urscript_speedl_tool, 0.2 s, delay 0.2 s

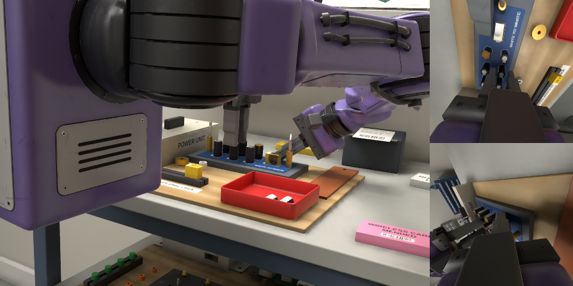R 147 250 979, -67 63 40, 54 78 -32, 0. L 52 220 983, 0 100 1, -52 1 -85, 26. Base. Camera 288, 1 23 97, 100 -5 0

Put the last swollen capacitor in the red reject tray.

speedl(in_tool([0.000, 0.000, 0.000, 0.00, 0.00, 0.00]), a=5) # right
rq_move(255) # right
speedl(in_tool([0.080, -0.085, -0.004, -0.01, -0.01, -0.02]), a=5) # left
rq_move(183) # left
set_base([0.000, 0.000, 0.00])
